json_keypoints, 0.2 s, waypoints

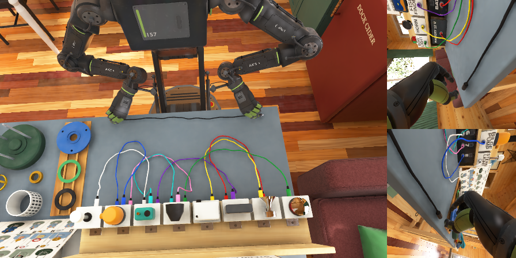R 250 -275 43, 3 -74 -68, 100 -2 7, 12, tips 15 28 124, 15 66 125, 7 43 74, -10 40 66, -22 39 60. L 267 342 50, 6 73 -68, -100 2 -7, 12, tips 15 -27 124, 16 -66 125, 6 -43 74, -10 -40 66, -21 -40 59. Base. Camera 706 96 988, -37 -2 -93, 5 100 -4
{"right": {"points": [245.9, -186.9, 124.6, 233.8, -274.9, 42.3, 265.9, -275.5, 44.5], "thumb": [15.3, 27.7, 124.3], "index": [15.0, 66.4, 125.2], "middle": [6.5, 43.3, 74.3], "ring": [-10.3, 39.9, 65.9], "little": [-21.6, 38.7, 59.9]}, "left": {"points": [258.9, 254.9, 131.8, 250.4, 342.5, 48.6, 282.7, 341.7, 50.8], "thumb": [15.2, -27.4, 124.0], "index": [15.7, -66.3, 125.2], "middle": [6.4, -43.2, 74.3], "ring": [-10.3, -40.2, 66.0], "little": [-21.1, -39.6, 59.3]}, "base": [0.0, 0.0, 0.000]}

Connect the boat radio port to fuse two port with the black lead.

{"right": {"points": [246.7, -189.6, 97.5, 234.9, -277.8, 15.3, 267.7, -278.2, 17.6], "thumb": [15.3, 27.4, 124.3], "index": [15.1, 66.9, 125.4], "middle": [5.7, 43.5, 74.7], "little": [-21.4, 38.8, 60.0]}, "left": {"points": [258.4, 262.6, 103.3, 250.0, 350.5, 20.4, 282.9, 349.4, 22.5], "thumb": [14.7, -27.2, 124.1], "index": [15.5, -66.0, 125.1], "middle": [6.2, -43.5, 73.6], "ring": [-10.4, -40.2, 65.9], "little": [-21.4, -39.5, 58.8]}, "base": [0.2, 0.0, 0.000]}
